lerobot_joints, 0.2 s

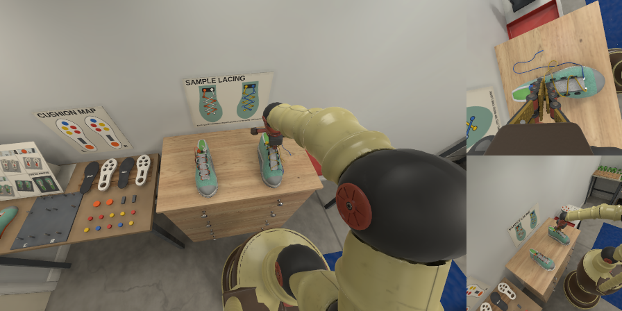R joints 3 -26 56 95 -22 41 114, 515 -87 1093, 26 -26 -93, -94 17 -31, 2. Torso joints 248. Camera 43 187 1729, 57 -9 -82, -16 -99 0
{"j1.pos": 3.1, "j2.pos": -25.7, "j3.pos": 55.6, "j4.pos": 95.2, "j5.pos": -21.5, "j6.pos": 40.6, "j7.pos": 113.6, "grip.pos": 2, "t1.pos": 248.1}

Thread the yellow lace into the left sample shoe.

{"j1.pos": 2.6, "j2.pos": -25.7, "j3.pos": 55.7, "j4.pos": 95.2, "j5.pos": -21.7, "j6.pos": 40.6, "j7.pos": 114.3, "grip.pos": 0, "t1.pos": 248.1}
